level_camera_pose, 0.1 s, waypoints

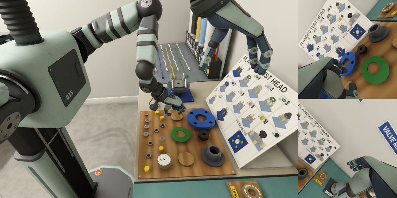R 147 146 296, 0 100 0, 99 0 -11, 81, tips 13 -10 103, 18 89 104, 3 90 105, -11 90 102. L 85 492 539, 5 100 1, -99 5 -13, 18, tips 13 -17 90, 14 -60 91, 5 -37 62, -8 -34 55. Base. Camera 573, -4 59 81, 100 6 0
R537536324500600500599500489081t500500500i500500500m500500500r500500500 L521623385505600501401505487018t500500500i500500500m500500500r500500500 B500500500

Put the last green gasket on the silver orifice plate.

L518630373507600501401507485021t501502500i500497501
